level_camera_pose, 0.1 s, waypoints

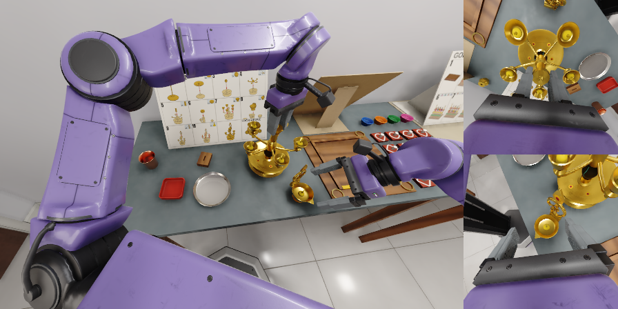R 246 395 195, -64 77 10, 15 0 99, 94. L 135 312 349, 0 100 0, -83 0 -56, 33. Base. Head 18 52. Camera 497, 0 79 62, 100 0 0
R562599299436577510515500599094 L534578337500600500417500444033 B500500500 E500500

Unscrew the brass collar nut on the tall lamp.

R561599299436576510516500599094 L534577338500600500508500400000 E501499
